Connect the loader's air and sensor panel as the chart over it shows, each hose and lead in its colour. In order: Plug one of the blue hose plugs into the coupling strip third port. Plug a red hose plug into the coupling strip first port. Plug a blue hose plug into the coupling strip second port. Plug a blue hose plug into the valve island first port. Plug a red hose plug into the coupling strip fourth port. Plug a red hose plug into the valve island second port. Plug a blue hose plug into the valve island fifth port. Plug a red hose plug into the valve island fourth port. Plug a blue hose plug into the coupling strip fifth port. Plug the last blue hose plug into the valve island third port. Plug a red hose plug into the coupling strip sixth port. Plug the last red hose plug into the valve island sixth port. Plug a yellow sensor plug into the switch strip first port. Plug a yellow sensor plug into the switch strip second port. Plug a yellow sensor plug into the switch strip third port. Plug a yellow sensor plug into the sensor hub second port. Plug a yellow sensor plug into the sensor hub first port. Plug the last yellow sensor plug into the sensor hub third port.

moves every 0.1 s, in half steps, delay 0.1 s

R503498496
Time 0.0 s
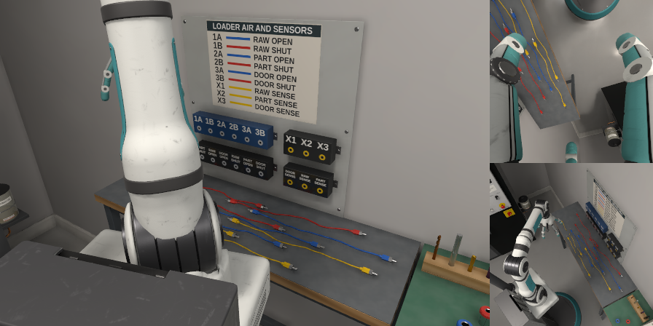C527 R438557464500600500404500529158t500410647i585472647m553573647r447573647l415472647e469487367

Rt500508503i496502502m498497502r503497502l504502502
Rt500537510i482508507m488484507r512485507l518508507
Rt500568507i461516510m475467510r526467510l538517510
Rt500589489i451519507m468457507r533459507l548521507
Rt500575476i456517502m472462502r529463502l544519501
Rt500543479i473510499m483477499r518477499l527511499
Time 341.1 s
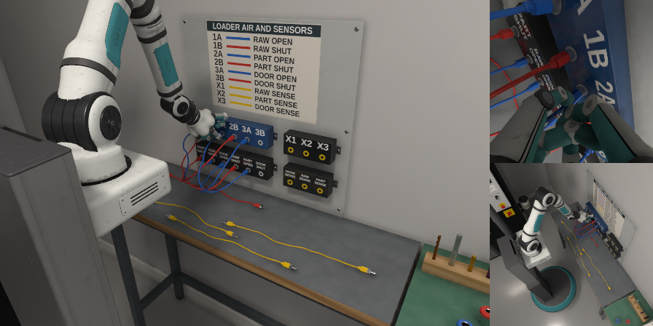C527 R467627562540568561591477465015t500492645i486504620m515522608r493509648l520507592e432493480

hold
hold
hold
Rt500486503r496507501
hold
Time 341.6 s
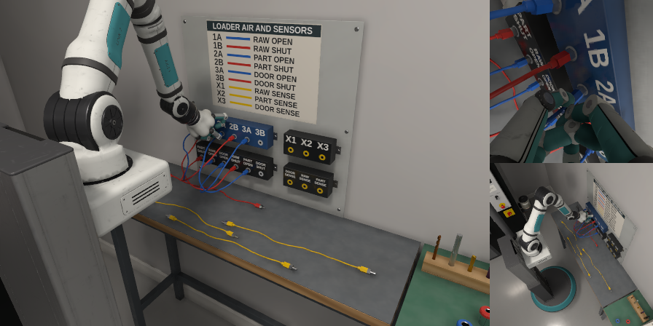C527 R467627562541567562591477465019t500488645i486504620m515522608r492510648l520507592e432493480

Rt500486502r496507501
Rt500495499r498504499
Rt500504497r501498498
Rt500507498r502497498
Rt500506499r502497499
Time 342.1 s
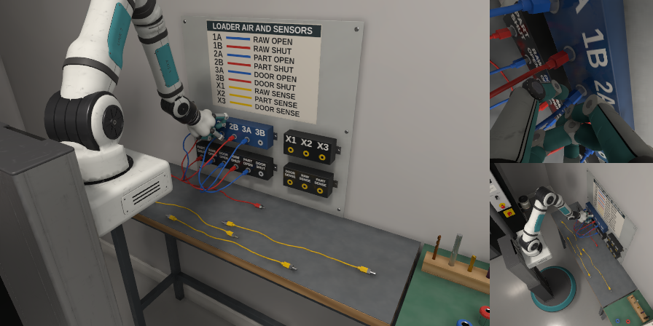C527 R468627562541567562591477465024t500483645i486504620m515522608r490514647l520507592e432493480

Rt500503500
hold
Rt500500501
Rr500499500
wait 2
R497490493
R496480485
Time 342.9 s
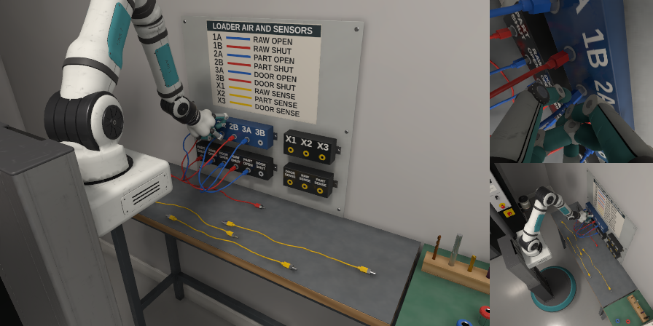C527 R467627562541567562591477465021t500486646i486504620m515522608r491511647l520507592e432493479

R504472470500494500500t500500499
R515468456500488500500
R528474447500482502500
R539484443498476502500
R543490442498474502500
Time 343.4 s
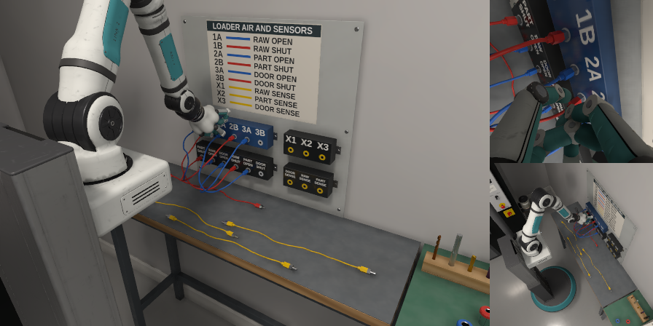C527 R472620551532568566595477478021t500486645i486504620m515522608r491511647l520507592e437486468

R543492442498476502500
R543494444498476500500
R543502444498472500500
R545518444500468500500
R549536444500466498500
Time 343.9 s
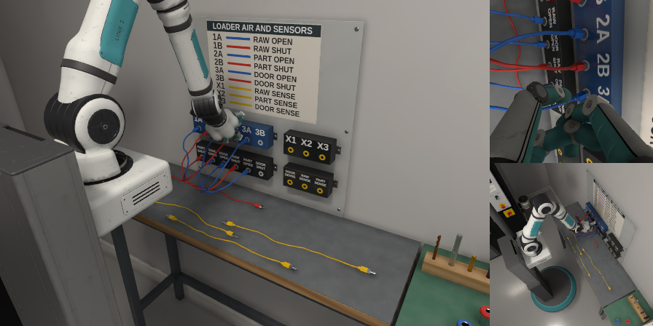C527 R485622535512569572597477506021t500486645i486504620m515522608r491511647l520507592e450485459

R546558448502464498500
R543572454504464499500
R543580456504464499500
R543580456504462499500
R541578455506464499500
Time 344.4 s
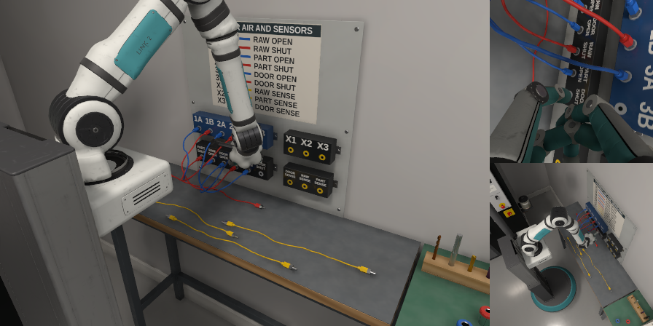C527 R497643523487566574589475538021t500486645i486504620m515522608r491511647l520507592e476503459

R540578459506464499500
R536578473504464499500
R534578489504464499500
R531576507505464497500
R528572518505464497500
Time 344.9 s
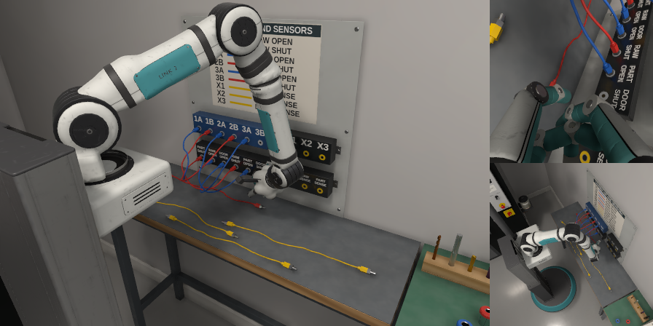C527 R506663519464563569572471563021t500486645i486504620m515522608r491511647l520507592e494529458

R525568524502466498500
R521560521502470498500
R514540514502480498500
R507522507502490498500
R502508502
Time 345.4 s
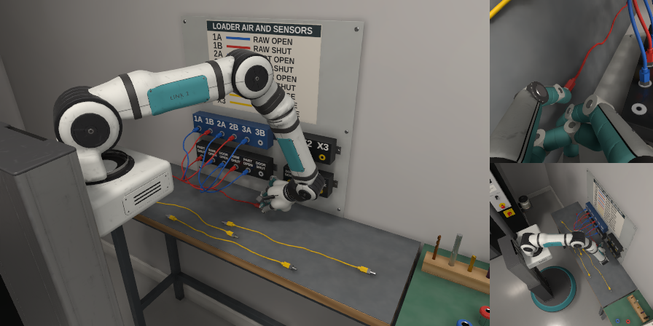C527 R511677523449561561555469578021t500486645i486504620m515522608r491511647l520507592e498550462

R500502500500498500500
hold
hold
hold
hold
R496496499
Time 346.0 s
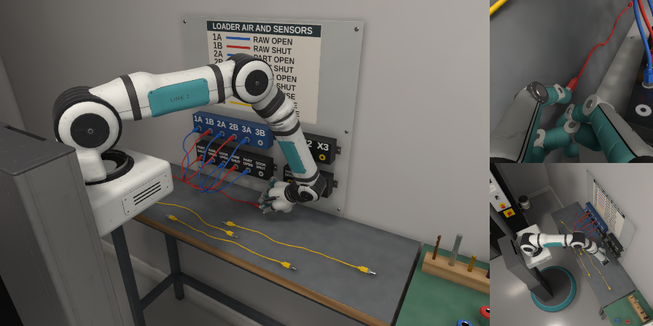C527 R511678523449561560554469578021t500486645i486504620m515522608r491511647l520507592e498551462

hold
R498498500
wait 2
Rt500498500r497504500
Rt500496500r497505500
hold
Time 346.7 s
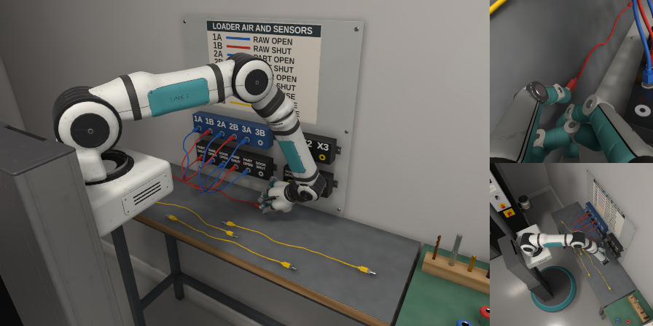C527 R511678523449561560555469578024t500484645i486504620m515522608r490514646l520507592e498551462

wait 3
Rt500500501
hold
hold
R488504512t500499500
R478508525
R473512530
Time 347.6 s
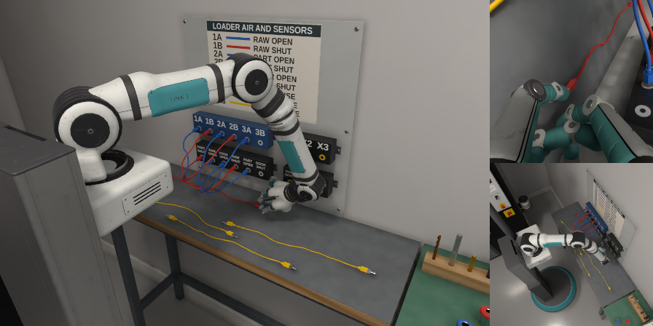C527 R509678525449561560555469578028t500481645i486504620m515522608r488516647l520507592e497552464

R478514529500502498500
R485516522t500501500
R492516511
R495514505
R495510503
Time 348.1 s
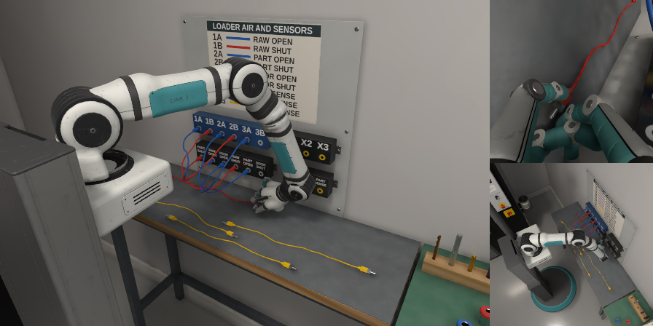C527 R505683532449562560555469578027t500482645i486504620m515522608r488516647l520507592e495555468

R498506502
hold
R498498500
hold
Rt500508500r505493500
hold
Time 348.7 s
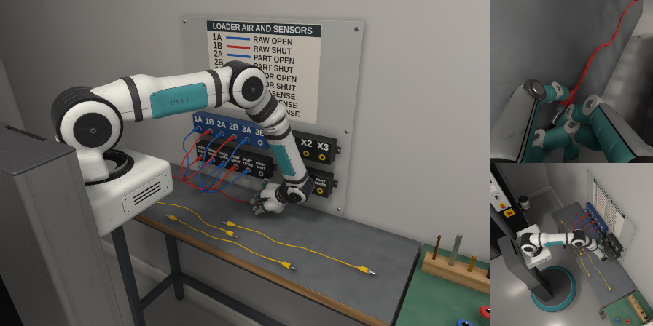C527 R505684532449562560555469578027t500482645i486504620m515522608r488516647l520507592e495556468

Rt500505500r505493500
Rt500503499r505493499
Rt500508495r504493499
Rt500511492r504493499
Rt500510493r504490496
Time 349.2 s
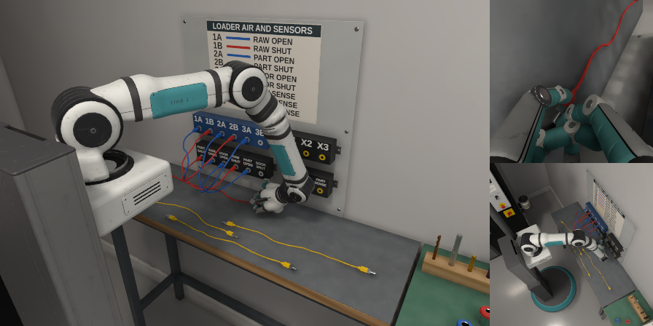C527 R505684532450562560555469578018t500489645i486504620m515522608r493512650l520507592e495556468

Rt500507495r506485492
Rt500504496
hold
hold
R499494494
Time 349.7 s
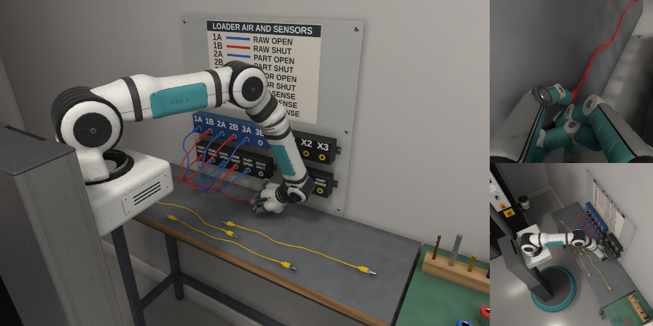C527 R505684532450562560555469578018t500488644i486504620m515522608r494510649l520507592e495556468

R500492484
R507490467500502500500
R511492451500504500500
R517494440498506500500
R518496432498506500500
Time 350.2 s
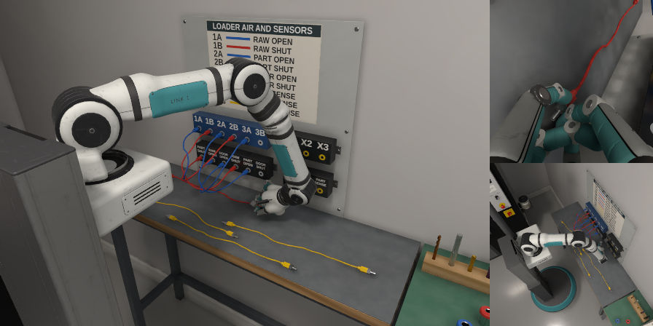C527 R507683524451562561557469576018t500488644i486504620m515522608r494510649l520507592e498553463

R528496431498508498500
R540498433498510498500
R548498436498512500500
R554498437498512500500
R556498437498512500500
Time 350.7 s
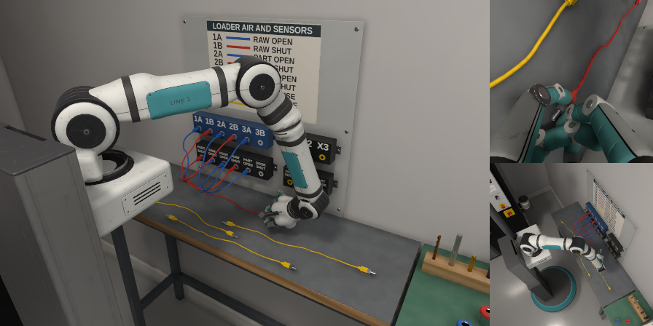C527 R518683506458563565564470571018t500488644i486504620m515522608r494510649l520507592e503551449

R555500439498514500500
R561498444498518498500
R562498446498518500500
R564498449498520500500
R564498451498522500500
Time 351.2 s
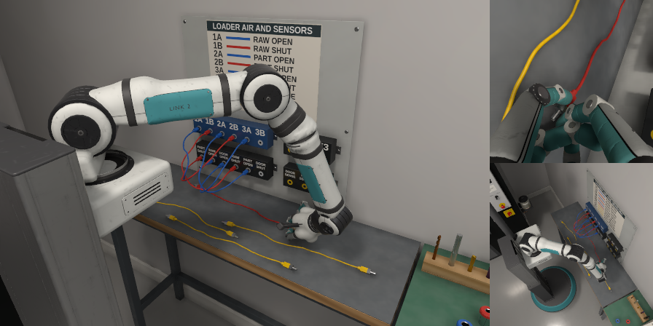C527 R536683490468564570574471561017t500488644i486504620m515522608r494510649l520507592e506554436

R566498451498522500500
R566498451498520500500
R564498451498522500500
R562498452498526500500
R562498452498528500500
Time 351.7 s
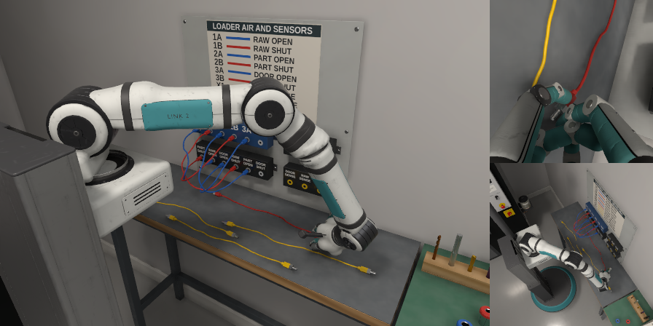C527 R555683477483565574585472544018t500487644i486504620m515522608r494509649l520507592e508558426

R562498452498528498500
R559498454498530498500
R559500456498530500500
R550500461498524500500
R539502469498516498500
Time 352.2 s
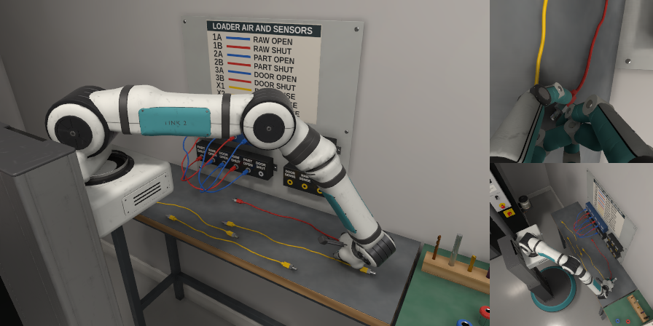C527 R573683464503567574594473521018t500487644i486504620m515522608r494509649l520507592e508562419

R523504481500510498500
R509504491
hold
hold
hold
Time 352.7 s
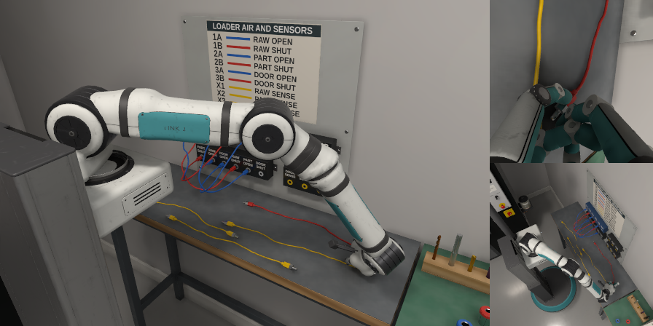C527 R578684461508567574595472515017t500488644i486504620m515522608r494509649l520507592e507564417

hold
hold
R496498501
hold
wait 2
R492496499500494500500
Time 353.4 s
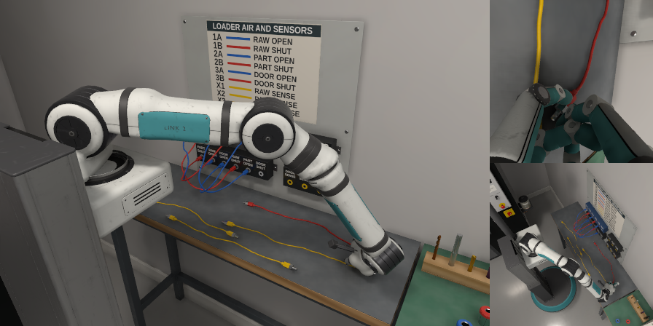C527 R578684461508567574595472515017t500488644i486504620m515522608r494509649l520507592e507564418

R486494500500484500500
R477494503500476500500
R471496506500472500500
R468498509500470500500
R470500510500472500500
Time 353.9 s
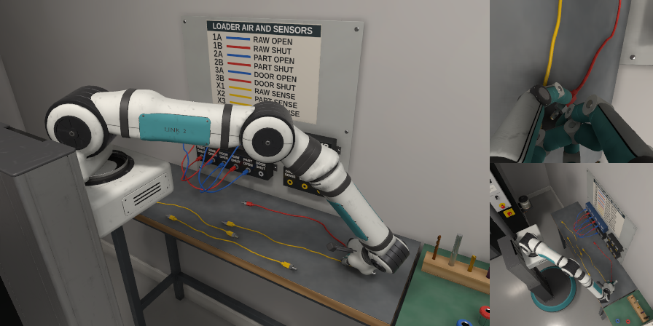C527 R571684462492567574589472536018t500487644i486504620m515522608r494509649l520507592e507567419

R477500507500482500500
R485500504500492500500
hold
hold
hold
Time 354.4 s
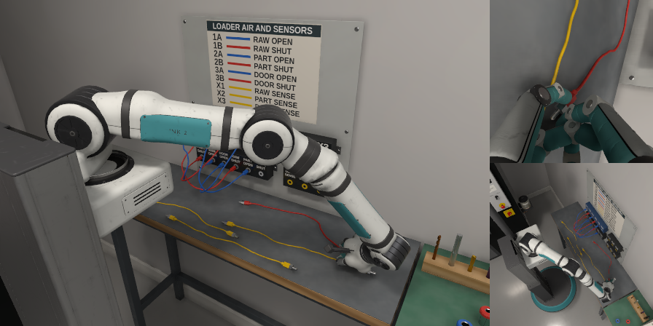C527 R568684463485567573586472543018t500487644i486504620m515522608r494509649l520507592e507568419

R496490497500498500500
R494480497
R493468495500498500500
R491456491500496500500
R484444486500494500500
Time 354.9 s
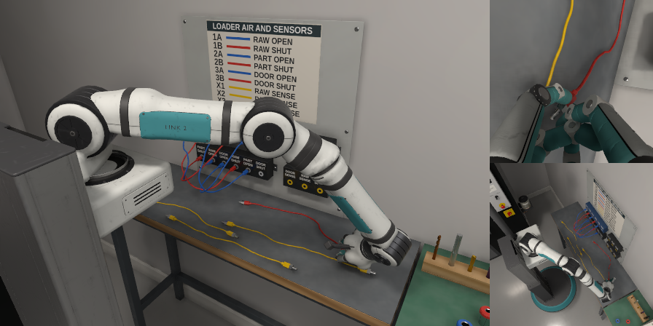C527 R567678462484567572585472545018t500487644i486504620m515522608r494509649l520507592e508562419

R479440481500494500500
R475438478500494500500
R473442476
R477458466500496500500
R482476455502494500500
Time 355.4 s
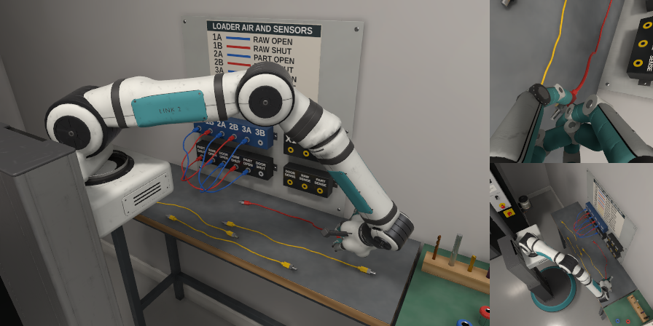C527 R561664455481567571583472548017t500488644i486504620m515522608r494509649l520507592e506545415

R488496444
R493512438500498502500
R494526445
R498536455500498500500
R501546464
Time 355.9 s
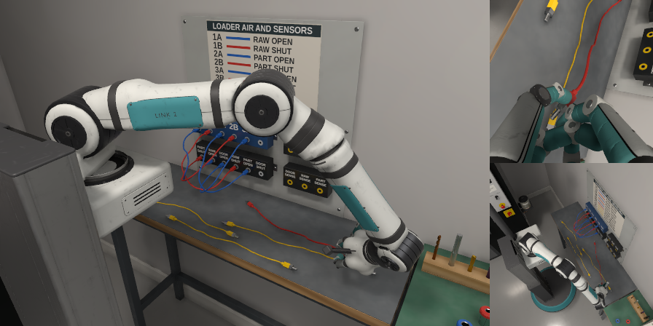C527 R560668440478566572582472551018t500487644i486504620m515522608r494509649l520507592e506551407

R504554470
R505552477
R505546479
R503536482
R502524488
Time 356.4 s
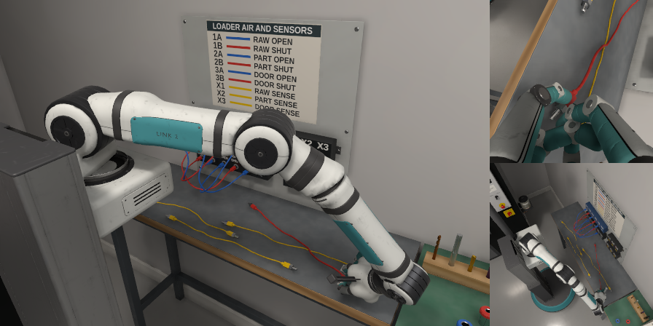C527 R562682434478566571582472551018t500487644i486504620m515522608r494509649l520507592e505567404

R501514494
R498508498
R498502498
hold
R498498500
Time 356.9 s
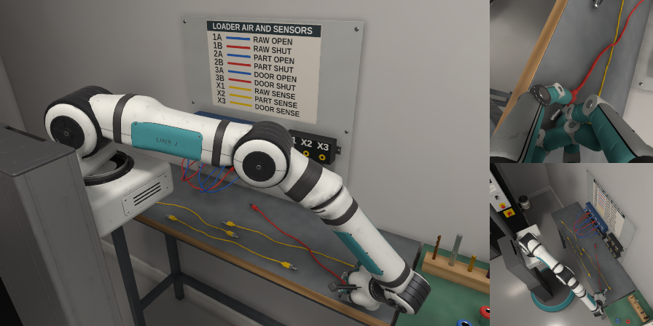C527 R562684433478567571582472551018t500487644i486504620m515522608r494509649l520507592e505571403

hold
Rt500494499r496505500
Rt500486502r495506501
Rt500486502r494506501
Rt500493499r495506500
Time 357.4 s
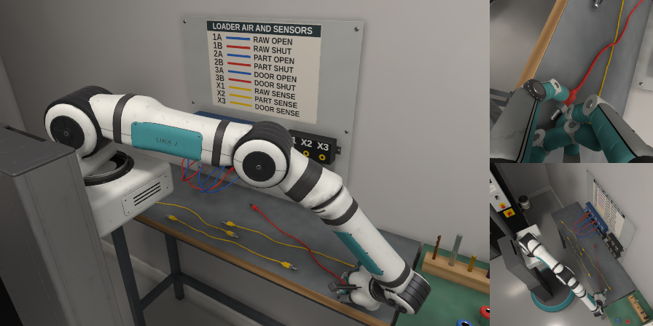C527 R562684433478567571582472551029t500476646i486504620m515522608r490514649l520507592e505571403

Rt500506496r496505500
Rt500511495r499502498
Rr500500498
Rt500505499
Rt500502501
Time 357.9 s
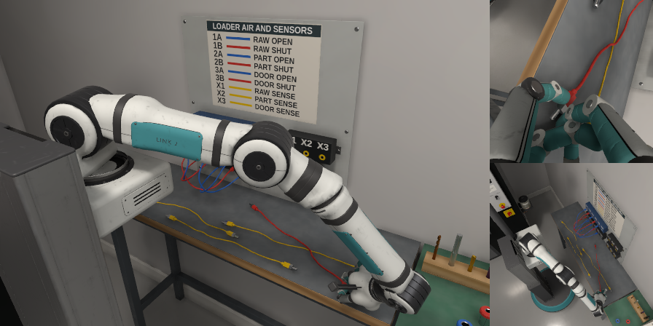C527 R562684433478567571582472551026t500485640i486504620m515522608r488516647l520507592e505571403

hold
Rt500499502
hold
Rt500498502
Rt500498502
R498492500t500498502
R496484501t500498502
R491474509
R485468522
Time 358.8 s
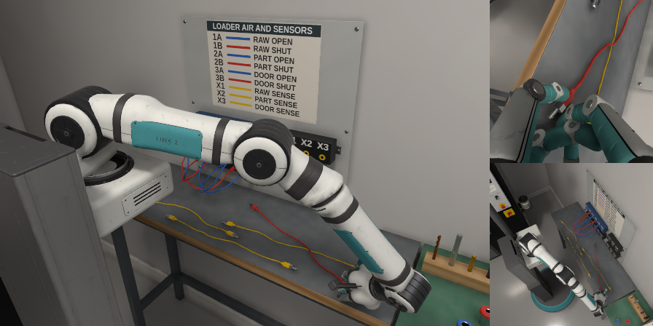C527 R562682433478567571582472551028t500482645i486504620m515522608r488516647l520507592e505566403

R471466544500498502500
R456468562
R449470575497498504500
R445474583
R443480587500496502500
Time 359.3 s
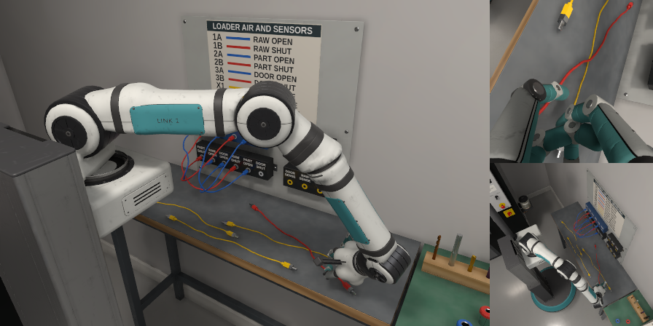C527 R550674451476567570582475552028t500481646i486504620m515522608r488516647l520507592e507548413

R443488587500494502500
R443494587500494502500
R443498587500494502500
R443498587500494500500
R443498589498494500500
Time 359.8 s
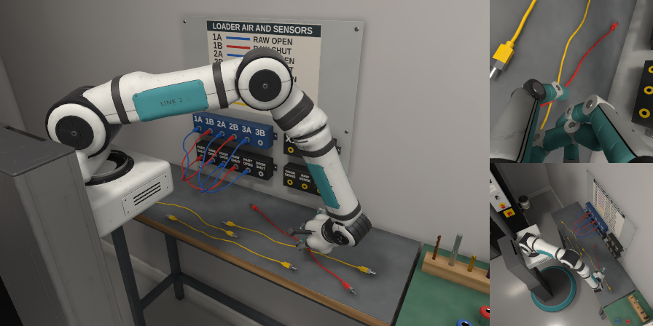C527 R536673473472567568579476556028t500481646i486504620m515522608r488516647l520507592e505540429

R441500588498494500500
R443500587500494500500
R443498587500494500500
R443500587500494500500
R445504583500494500500
